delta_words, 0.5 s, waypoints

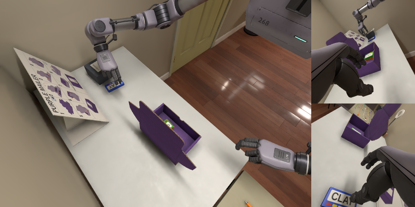R -182 628 544, 2 100 -5, 48 -5 -88, 75, tips 15 2 125, 25 92 126, 5 92 126, -11 40 66, -27 38 59. L 362 579 159, -30 94 17, 82 34 -45, 52, tips 14 -13 124, 24 -80 126, 5 -81 125, -11 -40 66, -27 -38 59. Base. Camera 746, 4 85 52, 100 -4 0

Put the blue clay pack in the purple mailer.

R left 24 down 44 away 23 tipaway 1 tipleft 1 open 1t500499500i500500500m500500500r500500500l500500500 L right 0 tipaway 0t500500500i500500500m500500500r500500500l500500500 B500500500
